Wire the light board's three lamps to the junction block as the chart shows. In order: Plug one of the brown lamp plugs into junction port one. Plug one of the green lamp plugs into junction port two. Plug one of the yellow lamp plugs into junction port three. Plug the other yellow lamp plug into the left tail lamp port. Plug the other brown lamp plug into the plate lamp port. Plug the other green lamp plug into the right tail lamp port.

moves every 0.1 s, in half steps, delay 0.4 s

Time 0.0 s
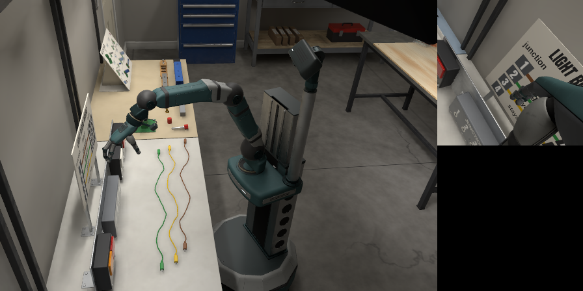C536 R419736547500600500411500454096t515488623i521606624m504606625e521698604

hold
Rm500498500
Ri498500500m500481499
Ri496500500m500456485
Ri495500500m501445462
Rm502458456
Ri498500500m502482468
Rm501496487
Rm500499494
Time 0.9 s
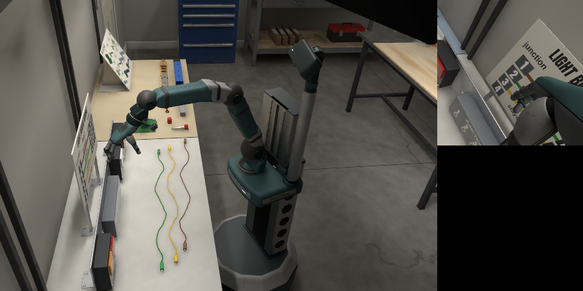C536 R419736547500600500411500454081t515488623i518606624m504562610e521698604

Rt500501500i499499500m500500496
R510500501t500511501i499489501
R526500504500498500500t500514501m500500498
R546498506500496500500t500515501i500486501
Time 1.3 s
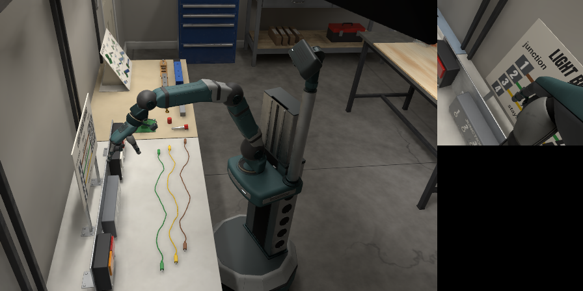C536 R419736547500600500411500454072t515488623i516605624m506544578e521698604

R560498508500496500500t500513500i500487500
R558500507500496500500t500513500i500487500
R544500506t500513500i500488500
R526500502500498498500t500512500i500488500
